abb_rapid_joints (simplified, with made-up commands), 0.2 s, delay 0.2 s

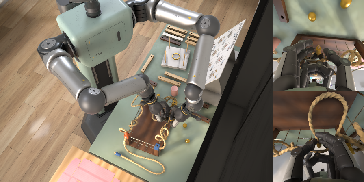R joints 101 2 -118 112 -52 -28 70, 472 97 89, 41 27 -87, -57 82 -1, 3, tips 0 -12 145, 23 1 142, 0 9 146, -23 -21 97. L joints 103 25 -125 90 -57 33 -79, 504 119 89, -29 -21 -93, 57 -82 1, 26, tips 0 23 145, 23 -25 146, 0 -21 147, -23 22 97. Torso joints 720. Base. Camera 990 -337 1442, -46 25 -85, 56 83 -6
T_ROB_R: MoveAbsJ [101.3,2.2,-118.0,111.9,-51.6,-27.6,70.0], v10, fine, tool0;
T_ROB_R: g_MoveTo 3.3;
T_ROB_R: Set_thumb [0.0,-11.5,145.4];
T_ROB_R: Set_index [23.0,1.0,142.0];
T_ROB_R: Set_middle [0.0,9.5,146.2];
T_ROB_R: Set_ring [-23.0,-21.4,97.0];
T_ROB_L: MoveAbsJ [103.1,25.3,-124.7,89.8,-56.8,32.6,-79.5], v10, fine, tool0;
T_ROB_L: g_MoveTo 26.5;
T_ROB_L: Set_thumb [0.0,23.1,145.0];
T_ROB_L: Set_index [23.0,-24.6,146.5];
T_ROB_L: Set_middle [0.0,-21.1,147.0];
T_ROB_L: Set_ring [-23.0,21.5,97.3];
Set_torso [719.7];
Set_base [0.0,0.0,0.0];

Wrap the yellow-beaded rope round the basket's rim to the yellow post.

T_ROB_R: g_MoveTo 0.0;
T_ROB_R: Set_thumb [0.0,-9.3,144.8];
T_ROB_R: Set_index [23.0,0.7,142.2];
T_ROB_R: Set_middle [0.0,4.3,143.8];
T_ROB_R: Set_ring [-23.0,-21.5,97.6];
T_ROB_L: MoveAbsJ [103.1,25.2,-124.7,89.7,-56.8,32.6,-79.5], v10, fine, tool0;
T_ROB_L: g_MoveTo 19.3;
T_ROB_L: Set_thumb [0.0,16.1,145.0];
T_ROB_L: Set_index [23.0,-24.2,146.4];
T_ROB_L: Set_middle [0.0,-16.1,148.0];
T_ROB_L: Set_ring [-23.0,21.6,98.3];
Set_base [0.1,-0.1,0.0];
